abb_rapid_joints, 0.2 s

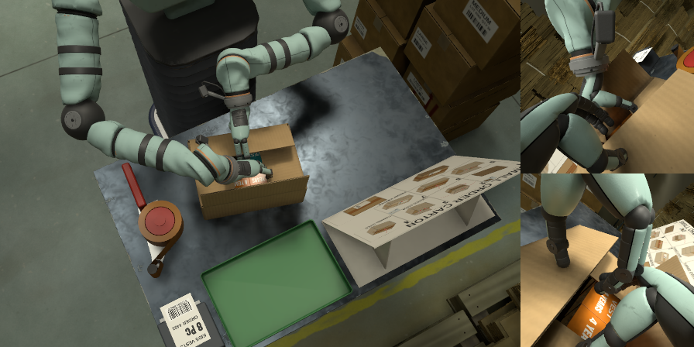R joints 51 36 -48 83 -120 73 131, 490 -71 909, -10 3 -99, 31 95 0, 81, tips 13 -7 103, 18 89 104, 4 90 105. L joints 51 18 -66 108 31 -100 101, 440 -64 948, 29 -8 -95, -92 26 -30, 33, tips 12 -16 103, 17 -62 105, 2 -60 106. Torso joints 316. Base. Camera 912 -281 2092, -32 19 -93, 46 89 2
T_ROB_R: MoveAbsJ [50.8,36.0,-48.4,83.4,-119.7,72.9,130.5], vmax, fine, tool0;
T_ROB_R: g_MoveTo 80.6;
T_ROB_R: Set_thumb [13.5,-6.7,102.7];
T_ROB_R: Set_index [17.8,89.3,104.1];
T_ROB_R: Set_middle [3.6,89.5,105.4];
T_ROB_L: MoveAbsJ [50.6,17.9,-66.0,108.2,30.9,-100.5,101.1], vmax, fine, tool0;
T_ROB_L: g_MoveTo 32.5;
T_ROB_L: Set_thumb [12.4,-16.0,102.8];
T_ROB_L: Set_index [17.4,-61.7,104.9];
T_ROB_L: Set_middle [2.5,-60.5,105.6];
Set_torso [315.9];
Set_base [0.0,0.0,0.0];

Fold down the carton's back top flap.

T_ROB_R: MoveAbsJ [50.7,35.9,-48.4,83.2,-119.6,72.9,130.4], vmax, fine, tool0;
T_ROB_R: g_MoveTo 80.2;
T_ROB_R: Set_thumb [14.0,-6.3,102.8];
T_ROB_R: Set_index [17.7,89.5,104.4];
T_ROB_R: Set_middle [3.4,87.8,106.0];
T_ROB_L: MoveAbsJ [49.1,19.6,-72.5,109.2,16.0,-96.4,106.5], vmax, fine, tool0;
T_ROB_L: g_MoveTo 36.8;
T_ROB_L: Set_thumb [13.4,-11.0,103.8];
T_ROB_L: Set_index [17.4,-61.3,105.0];
T_ROB_L: Set_middle [2.4,-60.7,105.5];
Set_base [-0.1,0.0,0.0];
